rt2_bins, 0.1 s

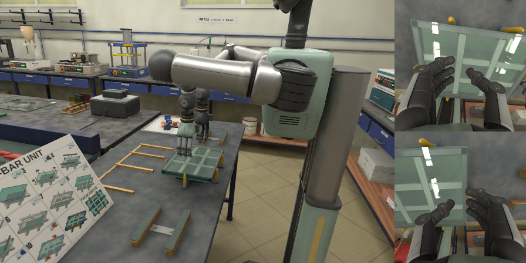R 412 -232 973, 0 0 -100, 3 -100 0, 21, tips 0 -20 145, 23 18 146, 0 19 146, -23 18 146. L 433 -56 973, 0 -1 -100, 3 -100 1, 22, tips 0 21 145, 23 -19 147, 0 -19 146, -23 -18 146. Base. Camera 143 901 1456, 23 -90 -36, -97 -26 3

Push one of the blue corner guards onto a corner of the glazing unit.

0 128 127 128 128 128 128 212 128 128 128 128 128 128 128 128 128 128 128 128 128 127 128 128 128 128 212 128 128 128 128 128 128 128 128 128 128 128 128 132 110 131
